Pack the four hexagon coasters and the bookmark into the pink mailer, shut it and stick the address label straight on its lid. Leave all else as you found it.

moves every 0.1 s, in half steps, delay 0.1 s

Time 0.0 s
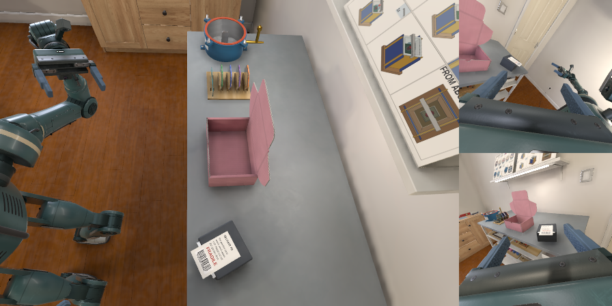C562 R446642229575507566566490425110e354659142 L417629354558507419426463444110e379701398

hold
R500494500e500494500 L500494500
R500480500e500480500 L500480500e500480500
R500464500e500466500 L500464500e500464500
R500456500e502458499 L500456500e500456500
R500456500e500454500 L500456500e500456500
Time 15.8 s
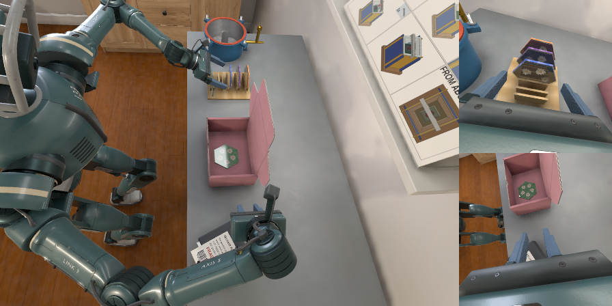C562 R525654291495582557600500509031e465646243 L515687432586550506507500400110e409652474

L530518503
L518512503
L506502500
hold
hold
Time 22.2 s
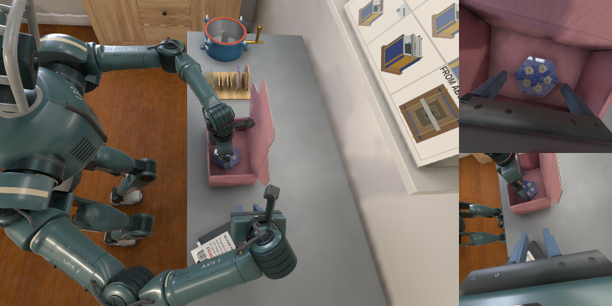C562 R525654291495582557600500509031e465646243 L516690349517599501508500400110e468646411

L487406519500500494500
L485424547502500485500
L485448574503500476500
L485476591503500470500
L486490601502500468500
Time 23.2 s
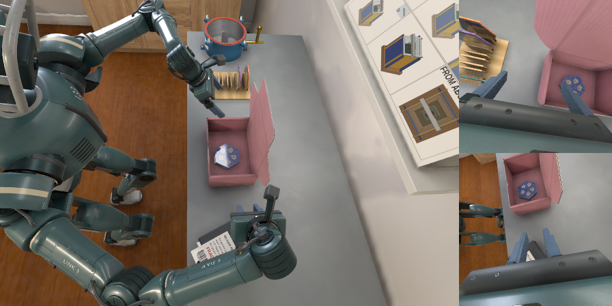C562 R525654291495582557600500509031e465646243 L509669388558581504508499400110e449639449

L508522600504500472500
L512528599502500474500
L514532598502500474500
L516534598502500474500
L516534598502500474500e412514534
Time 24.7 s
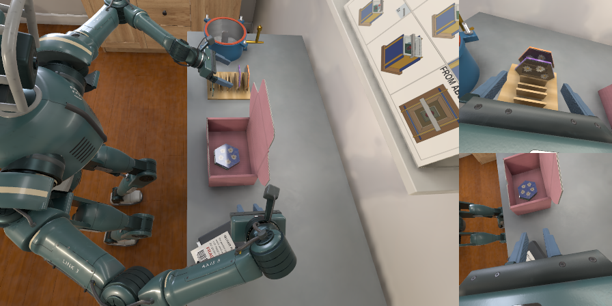C562 R525654291495582557600500509031e465646243 L520685432586550506507500400110e413653473

L535520504
L532518502
L526514502
hold
L502500499
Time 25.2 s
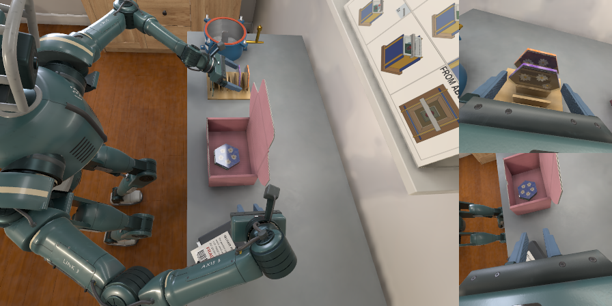C562 R525654291495582557600500509031e465646243 L528689433586550506507500400110e418655471

hold
hold
L500500500500500500497
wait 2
L500500500500500500497
hold
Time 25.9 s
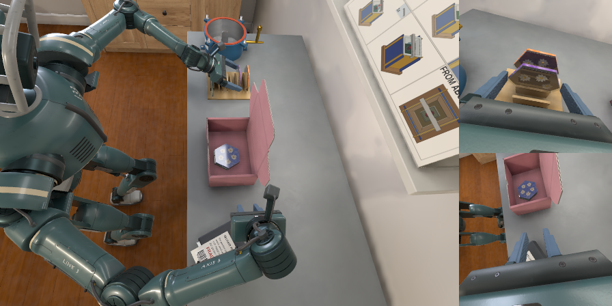C562 R525654291495582557600500509031e465646243 L528689433586550506507500400107e418655471

L500500500500500500497
hold
L500500500500500500497
hold
L500500500500500500497
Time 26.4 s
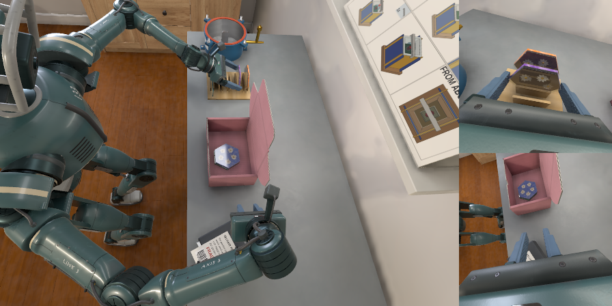C562 R525654291495582557600500509031e465646243 L528689433586550506507500400100e418655471

L500476500
L500432500
L494400489499500503500e504464501
L485396473498500507500e512462498
L473420448498500513500e522468491
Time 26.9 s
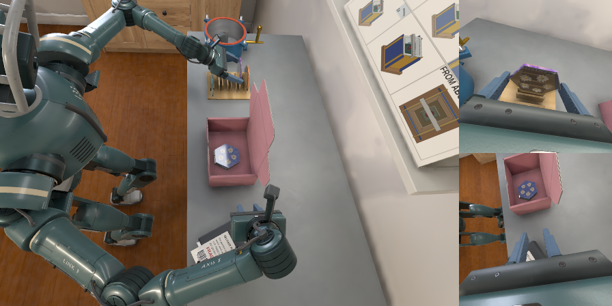C562 R525654291495582557600500509031e465646243 L527674432586551506507500400099e419649471

L461450422498500520500e540470481
L453472404499500523500
L451482398498500526500
L457486396498500528500
L464490392497500530500
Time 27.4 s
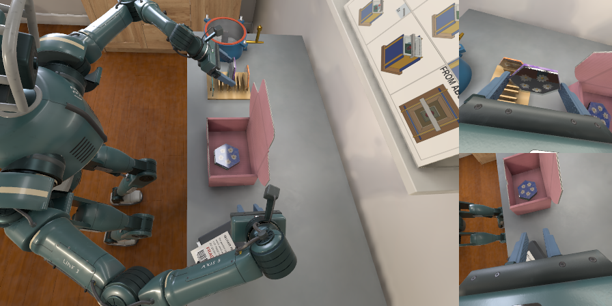C562 R525654291495582557600500509031e465646243 L517663412575565505507500400099e429643466

L475496386498500532500e585462429
L487502387496500535500
L500506387497500537500
L506510387497500537500
L508512386497500537500
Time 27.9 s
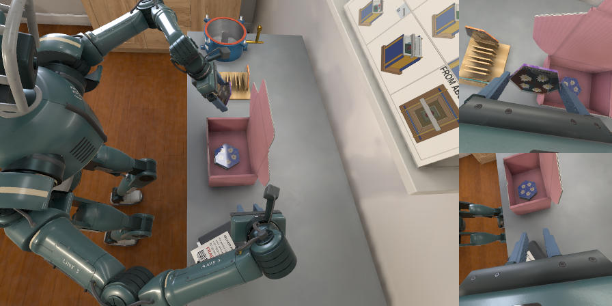C562 R525654291495582557600500509031e465646243 L511663379549587504508500400099e455633439

L511512388496500535500
L513522393496500533500
L514542399497500530500
L514542424496500522500
L508522464
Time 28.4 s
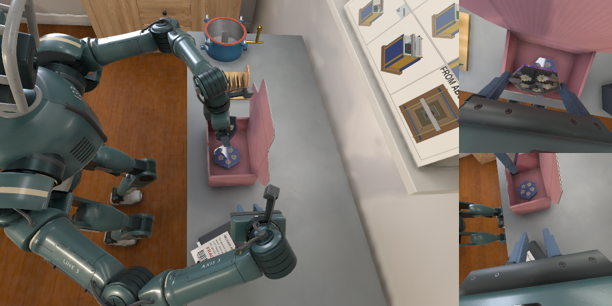C562 R525654291495582557600500509031e465646243 L513669353521598502508500400099e465633414

hold
hold
hold
L503534501
L505568503
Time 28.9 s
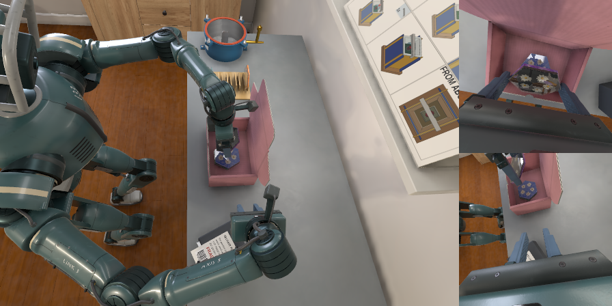C562 R525654291495582557600500509031e465646243 L514672348517598501508500400099e467635410

L505578503
L503566501
L502550499
L504538501
L509528501
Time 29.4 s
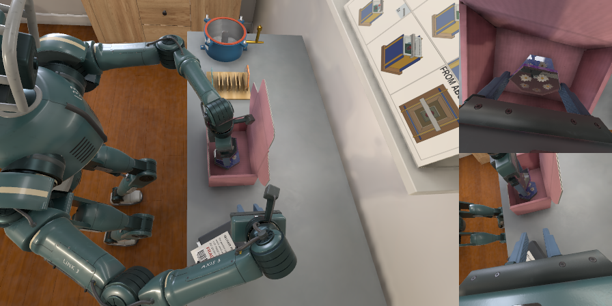C562 R525654291495582557600500509031e465646243 L515689349517598501508500400099e467644412

L509524501
L506526500
L502524499
L498516501
hold
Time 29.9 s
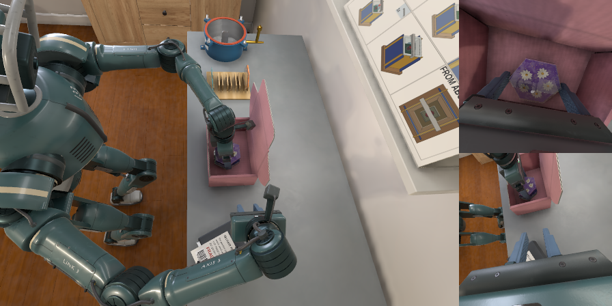C562 R525654291495582557600500509031e465646243 L517696349517599501508500400100e467647411

hold
L500506500503500501511
hold
hold
hold
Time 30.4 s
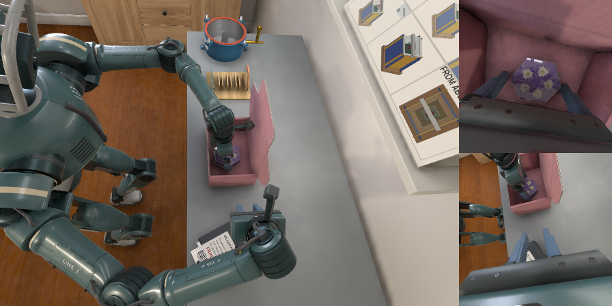C562 R525654291495582557600500509031e465646243 L517696349518598501508499400110e467647411

L498498501
L494462500
L491420499
L488396502
L487400511501500496500
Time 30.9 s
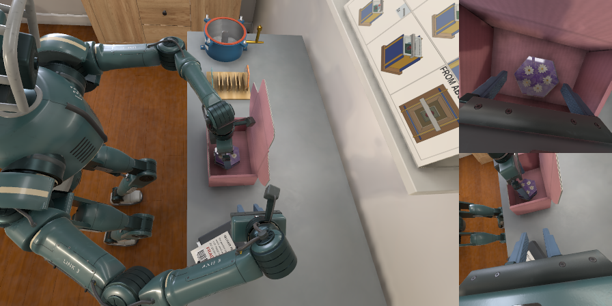C562 R525654291495582557600500509031e465646243 L516688349517598501508500400110e467643411

L485422540502500487500
L483448572503500476500
L483472593503500470500
L483486600502500468500
L486494601502500468500
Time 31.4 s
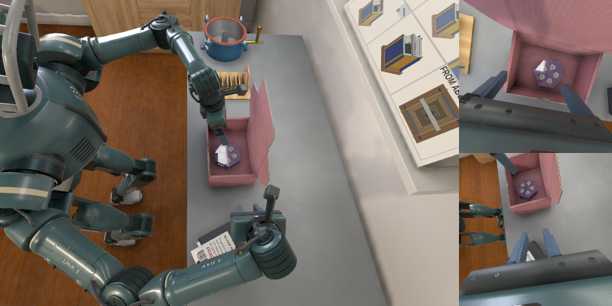C562 R525654291495582557600500509031e465646243 L511669365536593503508500400110e459635433

L486496601502500468500
L493500603505500469500
L501506602505500469500
L511516601504500472500
L519522601502500472500e417528570
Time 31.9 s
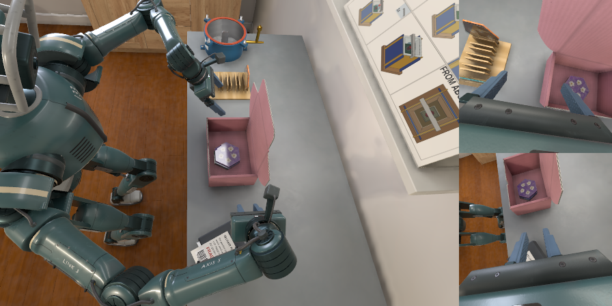C562 R525654291495582557600500509031e465646243 L509669390560580505508500400110e445639453

L528526596502500474500
L532530595503500476500
L536532594503500476500
L536532594503500476500
L534532594503500476500
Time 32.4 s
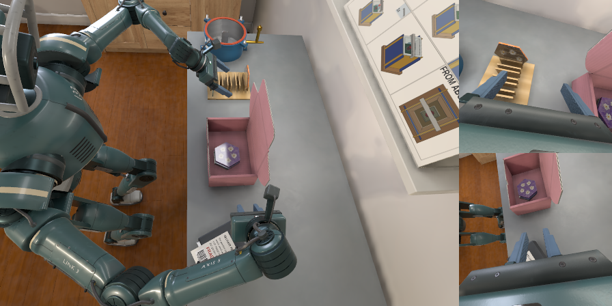C562 R525654291495582557600500509031e465646243 L518677418579561506507500400110e422649470

L530528587501500477500
L519516553502500485500
L505506517
hold
hold
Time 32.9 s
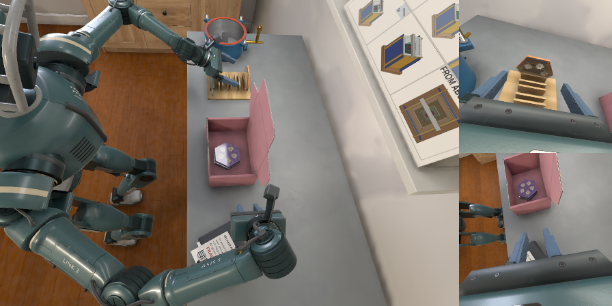C562 R525654291495582557600500509031e465646243 L523682433586550506507500400110e415652472

L522512504
L542524506e534506487
L546530506e536504487
L539524504
L534520502
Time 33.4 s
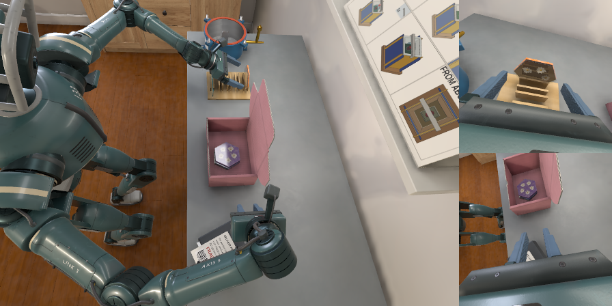C562 R525654291495582557600500509031e465646243 L530686433586550506507500400110e420652470

L530518501
L518510503
L505502503
hold
L499500498
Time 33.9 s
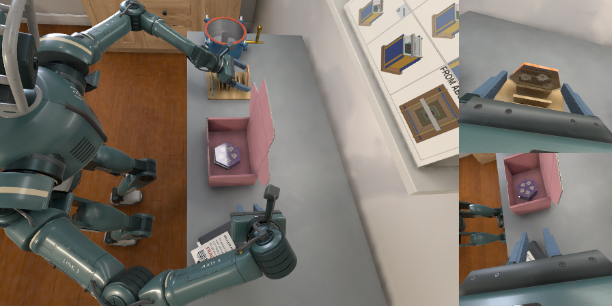C562 R525654291495582557600500509031e465646243 L536689434586550506507500400110e425654468

L500500500500498500497
hold
L500500500500500500497
L499500498500502500497
L500500500500500500497
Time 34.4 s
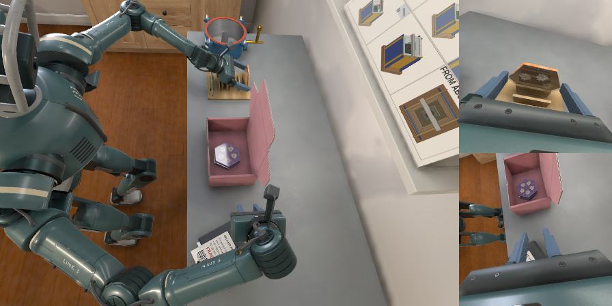C562 R525654291495582557600500509031e465646243 L536689434586550507508500400104e425654468

L500500500500500500497
L500500500500500500497
L500500500500500500497
hold
L500500500500500500497
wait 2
L500494500
L500458500
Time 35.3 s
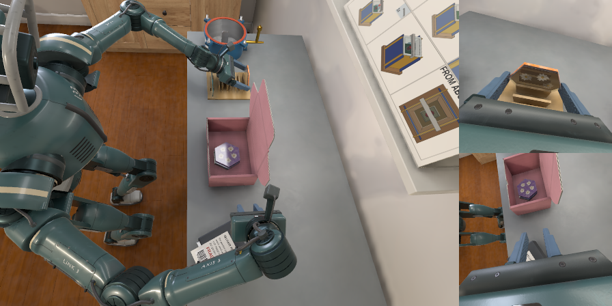C562 R525654291495582557600500509031e465646243 L536689434586550507508500400099e425654468

L499416498
L492398488499500503500e503462501
Re500498500 L481408474498500507500e504460499
L463434449498500513500
L447462426498500520500
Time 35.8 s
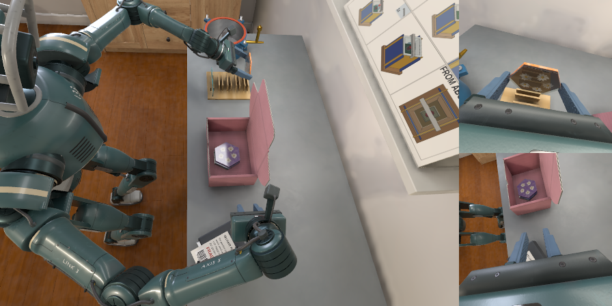C562 R525654291495582557600500509031e465646243 L534670431585552507508500400099e425647468

L440478416498500521500
L438484415498500521500
L438486410498500521500e536470476
L444488409497500524500
L455492403498500526500
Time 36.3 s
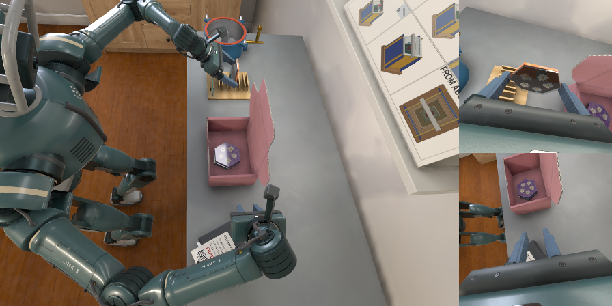C562 R525654291495582557600500509031e465646243 L518663410574567506508500400099e432640464

L468496397497500530500
L483504394498500532500
L495506392496500533500
L504508394496500535500e571476404
L509510395496500535500e564476396
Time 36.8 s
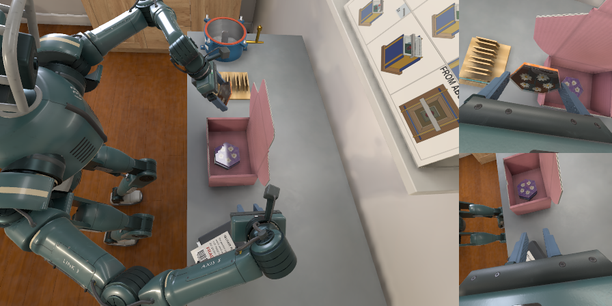C562 R525654291495582557600500509031e465646243 L511663383553585504508500400099e450633446

L509512395496500535500e556486392
L509516396496500533500
L513532402496500528500
L515544415497500524500
L511532448498500515500
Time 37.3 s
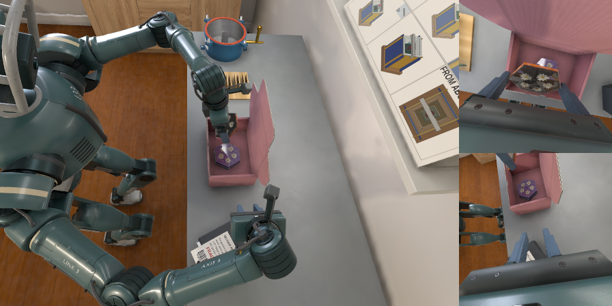C562 R525654291495582557600500509031e465646243 L513669353521598502508500400099e466632412

hold
L501500502
hold
L503508501499500498500
L504542501
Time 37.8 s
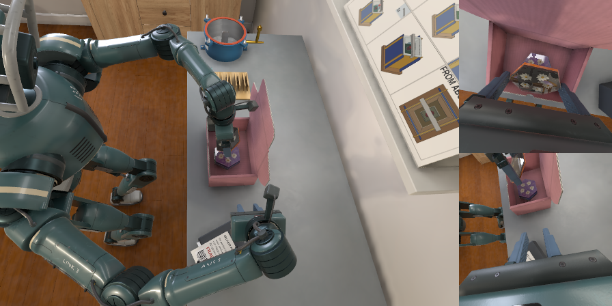C562 R525654291495582557600500509031e465646243 L514672349517599501508500400099e466632410

L505576503
L504578501
L503560501
L508540500
L513532500
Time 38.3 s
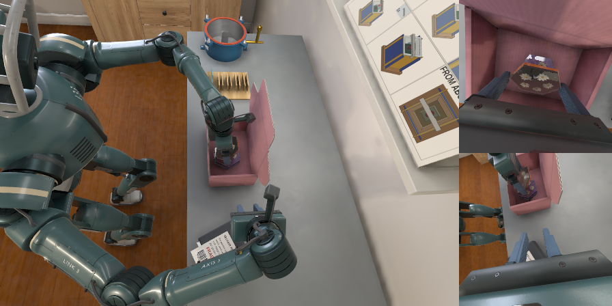C562 R525654291495582557600500509031e465646243 L515687349517598501508500400099e467640412

L509530501
L502530499
L500520500
hold
hold
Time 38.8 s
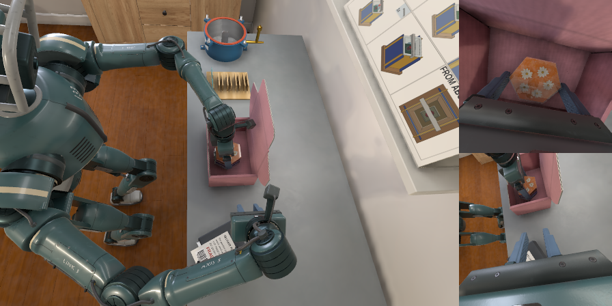C562 R525654291495582557600500509031e465646243 L517694349517598501508499400099e467644411

hold
L498504501503500501511
hold
hold
hold
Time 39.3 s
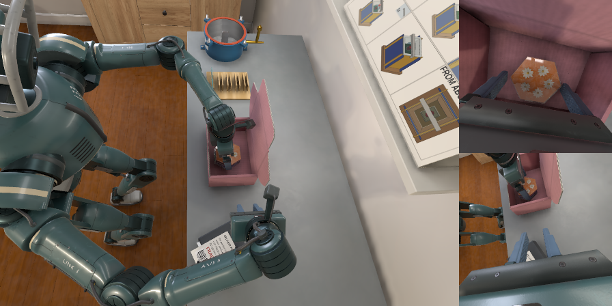C562 R525654291495582557600500509031e465646243 L517694349517598501508499400110e467644411

L496482501
L489444504
L484412503
L482402503
L485426505
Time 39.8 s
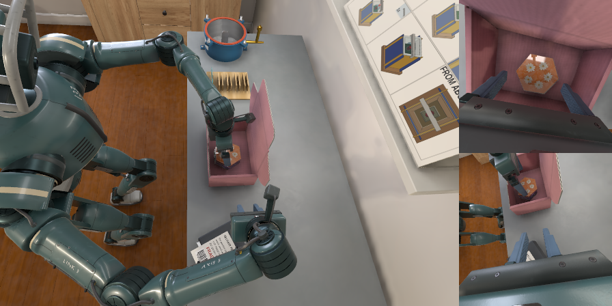C562 R525654291495582557600500509031e465646243 L514681349517599501508500400110e466636412

L492464502
hold
hold
hold
L495496523500516500460
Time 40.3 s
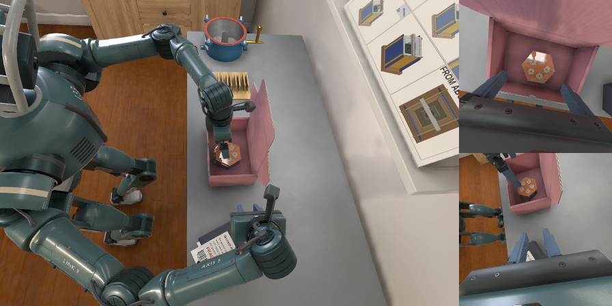C562 R525654291495582557600500509031e465646243 L513674350517599502508500400110e466634412

L489490545500532500460
L488486556498538501460
L488488554498538501460
L488488554501538502460
L486488555501538502460
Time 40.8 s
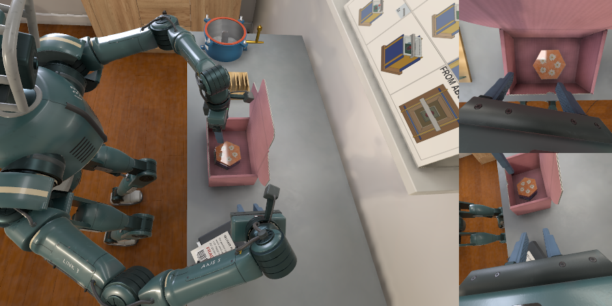C562 R525654291495582557600500509031e465646243 L511671360517598496482500402082e463634424

L486488555501538502460
L486488557500538500460
L486492557498538501464
L487494559499538503500
L488498562501538502500
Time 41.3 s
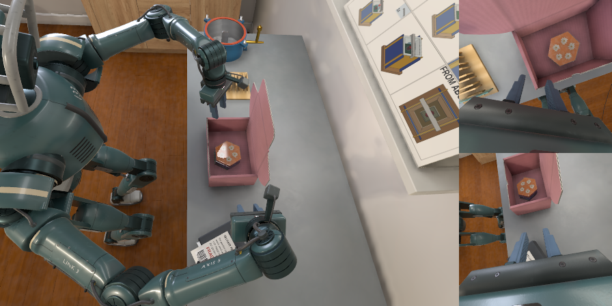C562 R525654291495582557600500509031e465646243 L507668376515598491449500414037e457636438

L487502565500538500500
L487508571500538500500
L488514575501538502500
L489518577501538502500
L489520579498538501500
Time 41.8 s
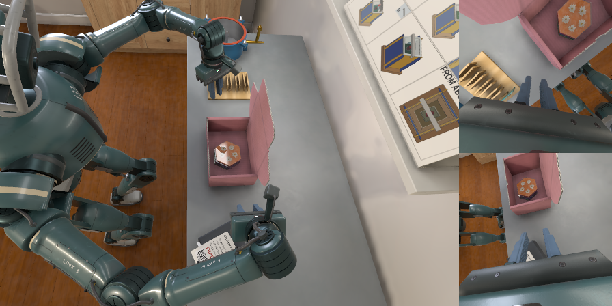C562 R525654291495582557600500509031e465646243 L504670394511598486422500437019e448640451

L487522579498538501500
L488522581500538500500
L487522579500540500500
L488522581500540500500
L486522582501538502500
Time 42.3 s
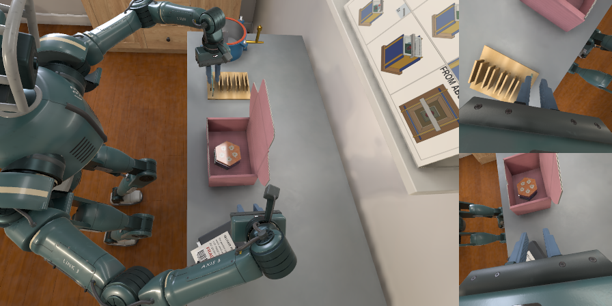C562 R525654291495582557600500509031e465646243 L501675416506598483405500469019e437645461

L488520575501534502500
L494512546500522500500
L497504516
L500500500
hold
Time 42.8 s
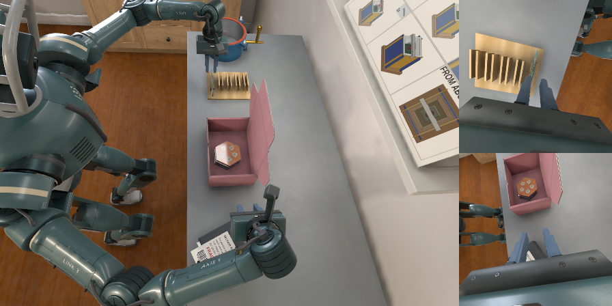C562 R525654291495582557600500509031e465646243 L499679431501598482400500492019e431647465

hold
L500500500
L503518503
L510548512
L512564513
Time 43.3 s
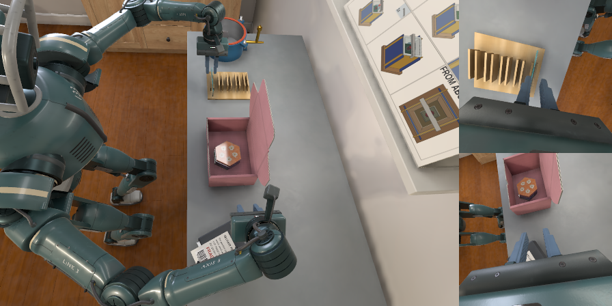C562 R525654291495582557600500509031e465646243 L499682431501598483400500492019e431647465

L507558508500498500500
L501538502
hold
hold
hold
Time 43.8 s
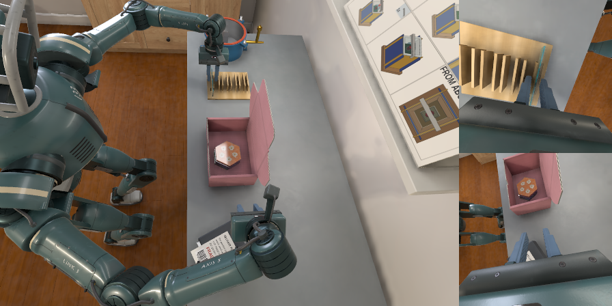C562 R525654291495582557600500509031e465646243 L501692432502598483400500491019e430651465

hold
L500500500500500500497
L500500500500500500497
L500500500500500500497
hold
L500500500500500500497
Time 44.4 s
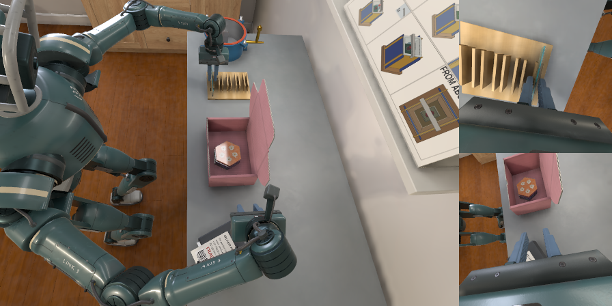C562 R525654291495582557600500509031e465646243 L501692432502598483400500491012e430651465

hold
L500500500500500500497
hold
hold
hold
L502494499500500500497
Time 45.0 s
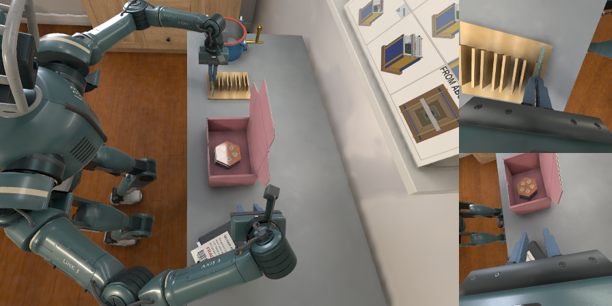C562 R525654291495582557600500509031e465646243 L501692432501598483400500491004e430651465

L502458499e506480498
L501418497e509468495
L501400489499500498506e514464491
L505404475501500497500e520464485
L512428446502500493500
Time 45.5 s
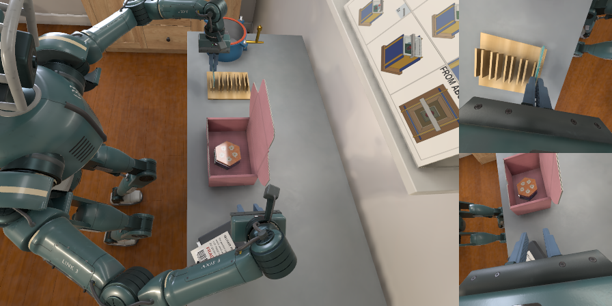C562 R525654291495582557600500509031e465646243 L501676431503598483400501491004e432646464

L518452419501502489500
L523472400500502487500
L525486392502500487500
L524494390502500487500
L525494392502500485500
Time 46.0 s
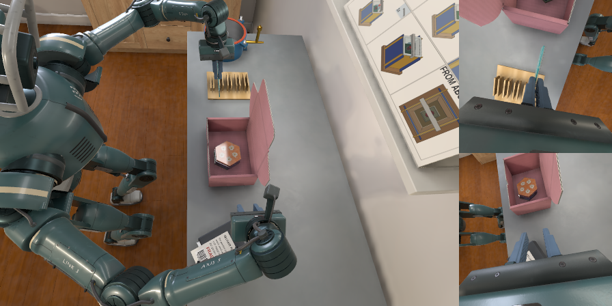C562 R525654291495582557600500509031e465646243 L506666407512598484401511492004e442640457

L525492392502500485500
L524494390502500485500
L526498391502502485500
L529500392501502483500
L529506392500500481500e538488435
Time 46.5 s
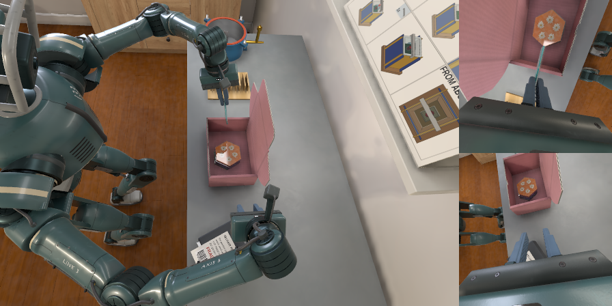C562 R525654291495582557600500509031e465646243 L512664377525596485403524493004e454638442

L530514394502500479500
L532520396502500479500
L530520402500500479500
L519514440500500487500
L508504479
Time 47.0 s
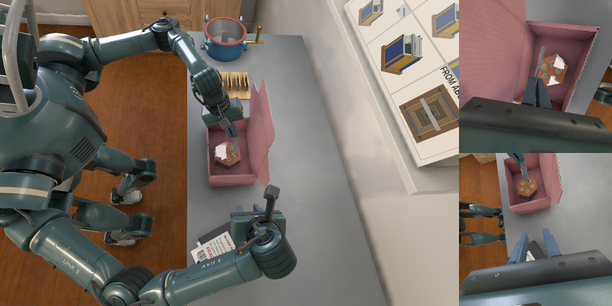C562 R525654291495582557600500509031e465646243 L520668350542590486409541493004e464637424

L503500501499500498500
hold
hold
L499532503501500491500
L499562503501500483500
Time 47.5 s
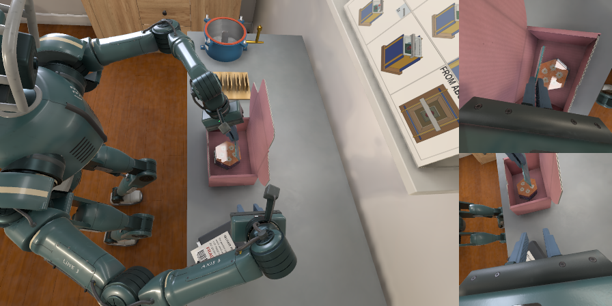C562 R525654291495582557600500509031e465646243 L520669349544589486410543493004e464637422

L499572503502500480500
L498564501502500485500
L500548500501500491500
L500532500
L500516500
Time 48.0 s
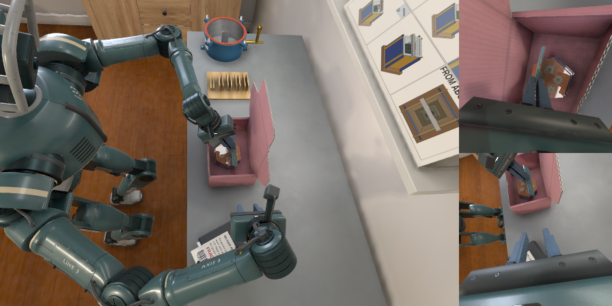C562 R525654291495582557600500509031e465646243 L520686349555583487416554493004e463646426

hold
hold
L501502502501500502526
hold
L500502500
hold
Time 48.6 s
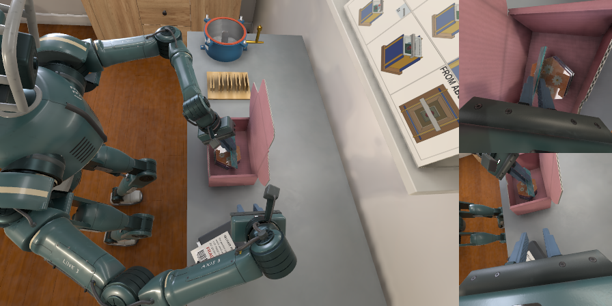C562 R525654291495582557600500509031e465646243 L520687349555583487416554493016e463646426

hold
hold
L496498499
L485496498
L477476499
